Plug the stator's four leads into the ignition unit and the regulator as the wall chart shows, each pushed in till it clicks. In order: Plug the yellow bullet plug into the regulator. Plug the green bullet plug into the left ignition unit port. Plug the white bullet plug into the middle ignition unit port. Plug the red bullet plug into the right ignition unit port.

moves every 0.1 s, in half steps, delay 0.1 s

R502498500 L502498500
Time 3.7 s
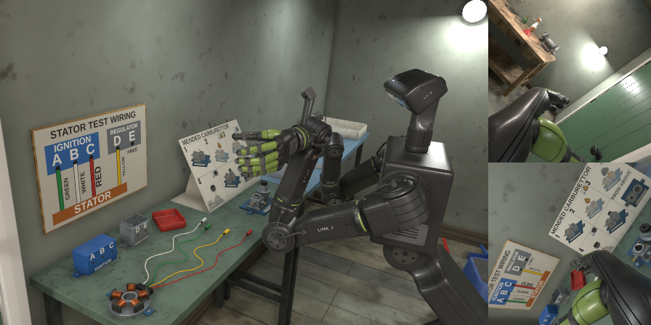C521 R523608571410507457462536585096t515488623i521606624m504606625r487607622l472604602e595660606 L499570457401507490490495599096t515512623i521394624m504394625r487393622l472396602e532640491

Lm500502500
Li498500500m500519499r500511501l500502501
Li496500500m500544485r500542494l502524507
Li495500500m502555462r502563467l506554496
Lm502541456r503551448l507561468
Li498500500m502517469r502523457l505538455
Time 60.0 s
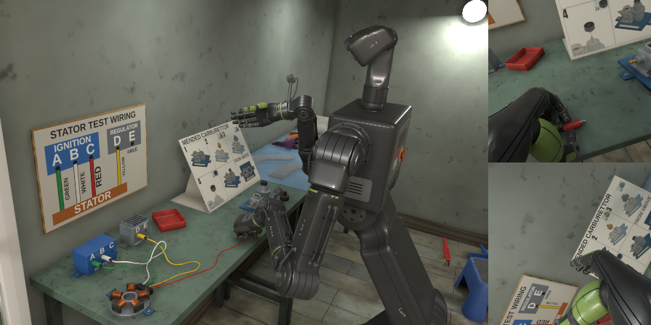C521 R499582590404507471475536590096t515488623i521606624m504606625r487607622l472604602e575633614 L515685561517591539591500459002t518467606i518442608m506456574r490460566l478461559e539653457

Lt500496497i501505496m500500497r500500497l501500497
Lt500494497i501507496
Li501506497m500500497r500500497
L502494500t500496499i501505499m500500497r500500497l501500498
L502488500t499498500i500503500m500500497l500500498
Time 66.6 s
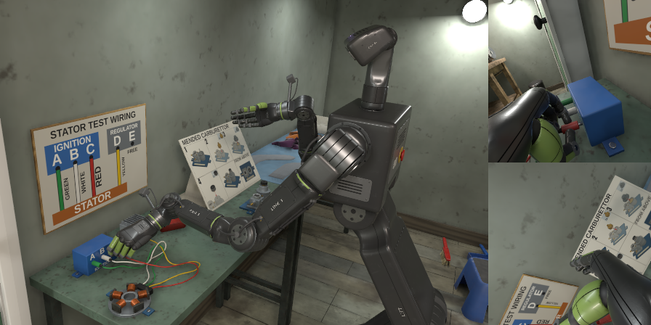C521 R499582590404507471475536590096t515488623i521606624m504606625r487607622l472604602e575633614 L415679509451587494545531583001t517466606i518443608m506455564r490457557l478458552e510640486

L499496504t503485492i503515491m500500501l501500500
L501496506t504478487i505520486m500500501
L498496510
L494494511t504478486i505521485m500500499
L492494513
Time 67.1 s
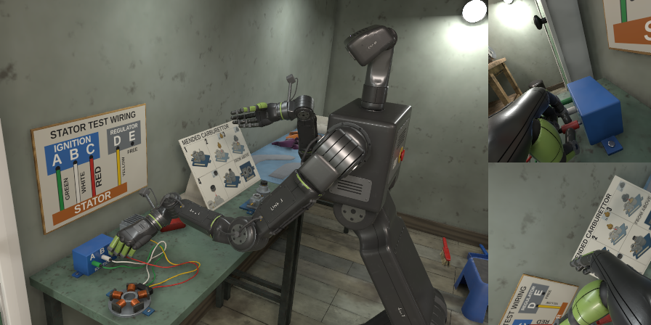C521 R499582590404507471475536590096t515488623i521606624m504606625r487607622l472604602e575633614 L415679510451587494545531584000t518465606i518443608m506455564r490457557l478458551e510640487

L490494515i505522484
L487494516
L485494516
L490494515
hold
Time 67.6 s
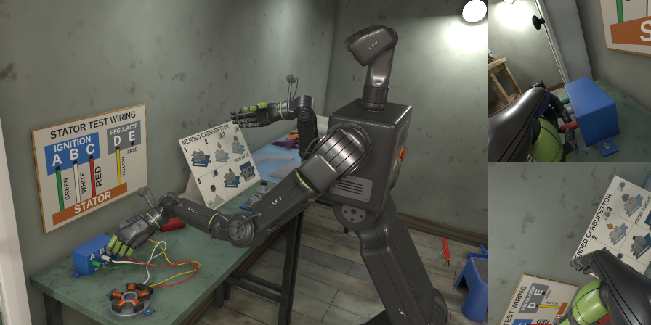C521 R499582590405507471475536590096t515488623i521606624m504606625r487607622l472604602e575633614 L413679511451587494545531584000t517464606i518443609m506455563r490457557l478458551e508638489

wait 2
L499492506
L504494499
L507494497
L508494499
Lt503478485
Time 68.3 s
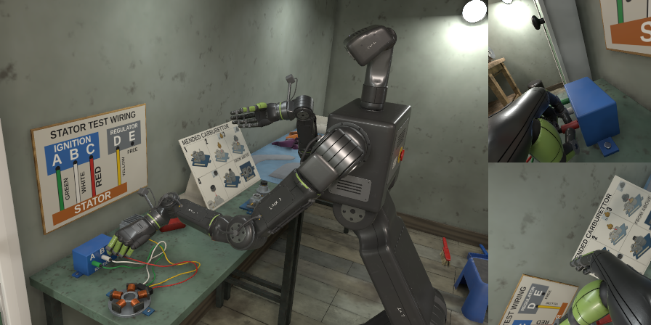C521 R498582590404507471475536590096t515488623i521606624m504606625r487607622l472604602e575633614 L413679510451587495546531583000t518464606i518443609m506455563r490457557l478458551e509639487

hold
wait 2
Lt501488493i503512493
Lt500500499i500501500
L506496499t500502500i500498500
Lt500504500i500496499
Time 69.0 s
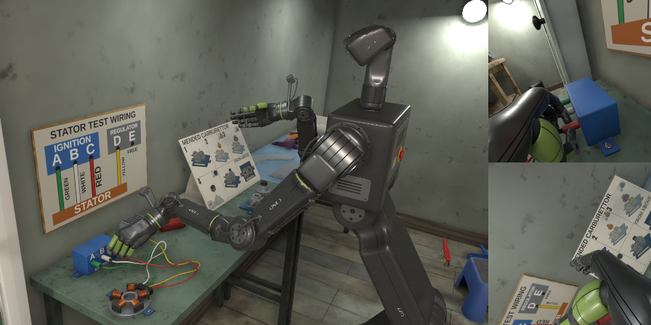C521 R499582590404507471475536590096t515488623i521606624m504606625r487607622l472604602e575633614 L414679510451587495546531583001t518465606i518443609m506455563r490457557l478458551e509639487

Lt499510500i499489499m500501503r500501502l500501501
Lt498517500i498481498m500500506r500502504l500502504
Lt498511501i498486499m500501507r500501503l500501503
Lt499506500i499494499m500500506r500503504l501502503
Lm500500505r500501505l501501504
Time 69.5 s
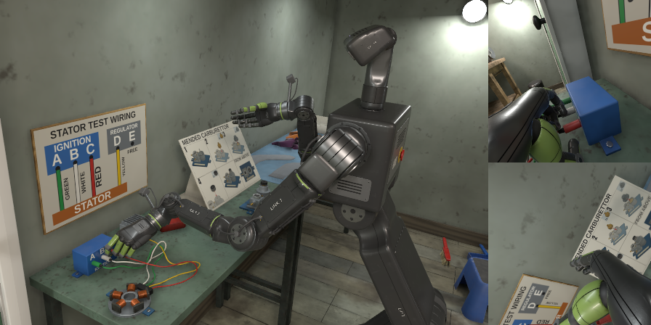C521 R499582590404507471475536590096t515488623i521606624m504606625r487607622l472604602e575633614 L414679510451587495546531583025t516481607i516425607m506456570r490459560l478460555e510640487

Lt500500499i500501500
L504488503m500500502r500499503l500499503
L507470507r500500502l500500502
L514454512e497498495
L524442514r500500501
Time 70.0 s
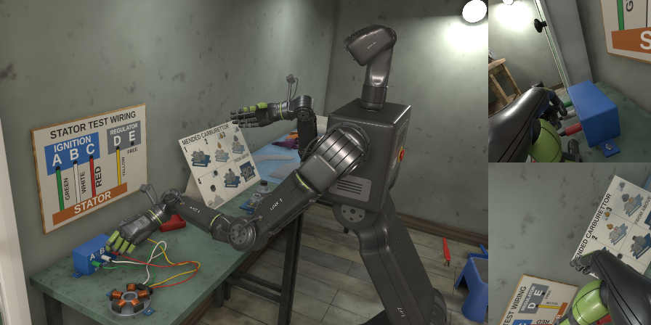C521 R499582590404507471475536590096t515488623i521606624m504606625r487607622l472604602e575633614 L415675511451587495546531583025t516481606i516425607m506456574r490460566l479461559e510640487

L534436513504506499500
L547438511509516495500
L554444506513524494500
L556448502515528492500
L561452501515530492500e522516449
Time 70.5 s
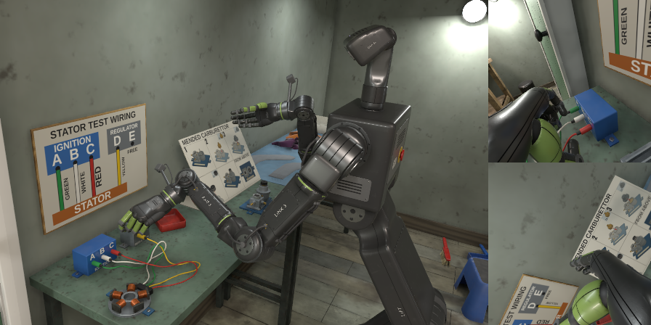C521 R499582590405507471475536590096t515488623i521606624m504606625r487607622l472604602e575633614 L426659515454588508557523579025t516481606i516425607m506456574r490460566l479461560e513643480

L563454499515530492500
L561458501515530492500
L561460501515530492500
L557466500515526492500
L551472500513522492500
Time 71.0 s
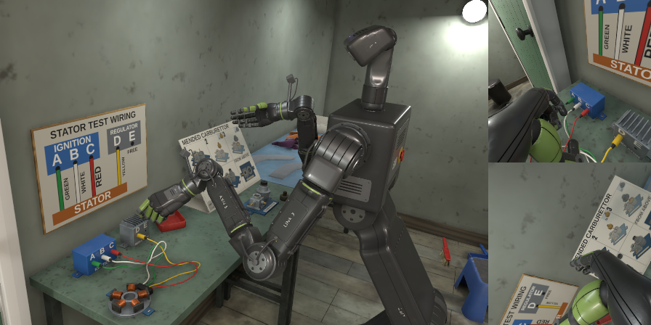C521 R499582590405507471475536590096t515488623i521606624m504606625r487607622l472604602e575633614 L443647516466588533578508562025t516481606i516426607m506456574r490460566l479461560e520647467

L540478500509518493500
L531482499507514497500e507498479
L520488499504510499500
hold
L502496500
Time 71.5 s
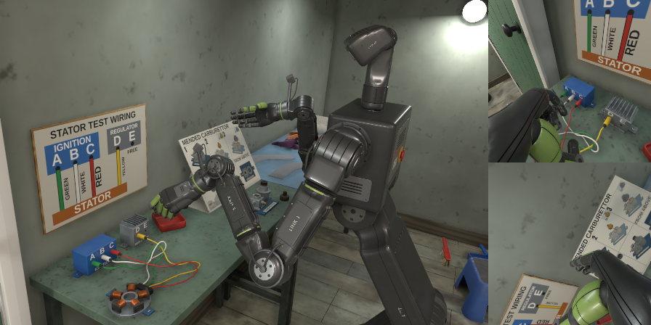C521 R499582590404507471475536590096t515488623i521606624m504606625r487607622l472604602e575633614 L452643516474587543586501551025t516481606i516426607m506456574r490460566l479461560e523648461

hold
hold
hold
hold
hold
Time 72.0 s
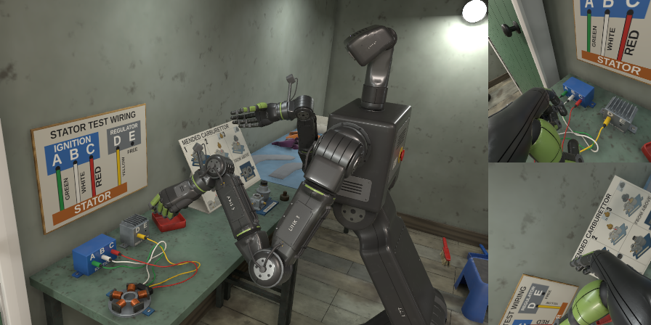C521 R499582590404507471475536590096t515488623i521606624m504606625r487607622l472604602e575633614 L452642516474587543586500551025t516481606i516426607m506456574r490460566l479461560e523648461

hold
hold
hold
hold
hold
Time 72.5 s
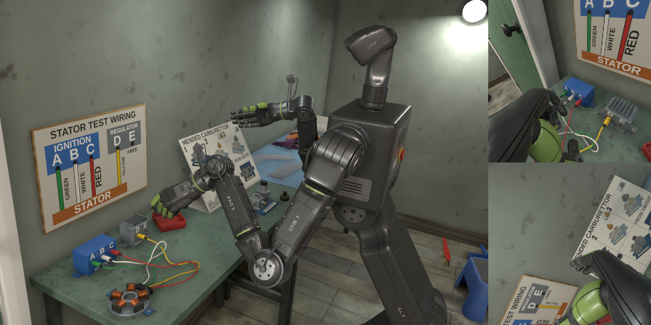C521 R499582590404507471475536590096t515488623i521606624m504606625r487607622l472604602e575633614 L452642516474587543586500551025t516481606i516426607m506456574r490460566l479461560e523648461

done
